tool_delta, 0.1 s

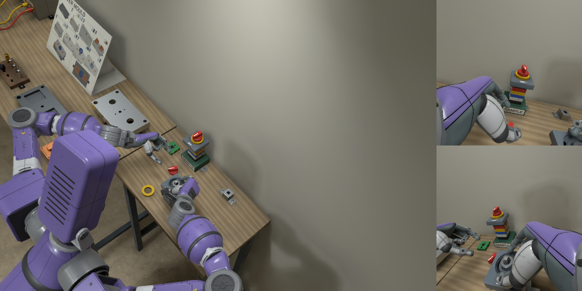R -38 1184 711, -48 69 54, 74 -1 68, 29, tips 18 16 124, 16 77 125, 6 44 74, -10 40 66. L -95 1189 837, 62 71 -33, -48 0 -88, 28, tips 15 -17 124, 15 -76 125, 7 -44 74, -10 -41 66. Base. Camera 1310, 7 80 60, 100 -9 0

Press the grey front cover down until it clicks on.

R490499510501499501501t496499500i499501500m500500500r500500500 L500499501500500500500t500500500i500501500m500500500r500500499 B500500500
